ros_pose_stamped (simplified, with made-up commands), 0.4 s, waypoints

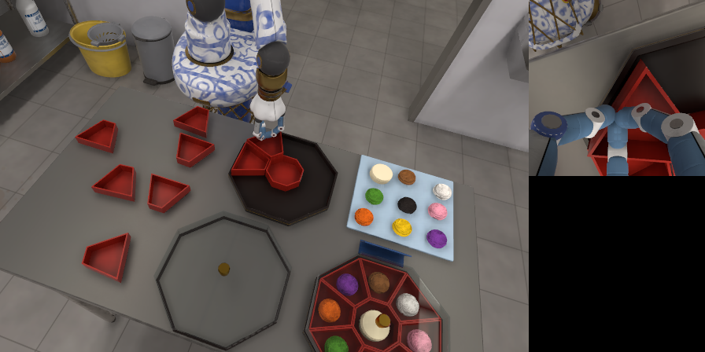R 318 277 48, 2 0 -100, 74 67 2, 0, tips 0 -10 144, 6 3 142, -4 3 143. Base. Camera 929 418 757, -55 -11 -83, -30 95 7
pose: {position: {x: 0.3176, y: 0.2771, z: 0.0479}, orientation: {x: 0.404, y: 0.915, z: 0.005, w: 0.009}}
gripper: {position: 0.0000}
thumb: {thumb_x: 0.0000, thumb_y: -0.0102, thumb_z: 0.1444}
index: {index_x: 0.0059, index_y: 0.0032, index_z: 0.1425}
middle: {middle_x: -0.0044, middle_y: 0.0033, middle_z: 0.1427}
base: {forward: 0.0000, left: 0.0000, turn_left: 0.000}

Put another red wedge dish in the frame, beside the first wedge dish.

pose: {position: {x: 0.3165, y: 0.2764, z: 0.0378}, orientation: {x: 0.404, y: 0.915, z: 0.002, w: 0.012}}
thumb: {thumb_x: 0.0000, thumb_y: -0.0088, thumb_z: 0.1434}
index: {index_x: 0.0039, index_y: 0.0018, index_z: 0.1410}
middle: {middle_x: -0.0024, middle_y: 0.0018, middle_z: 0.1413}
base: {forward: -0.0001, left: 0.0000, turn_left: 0.000}
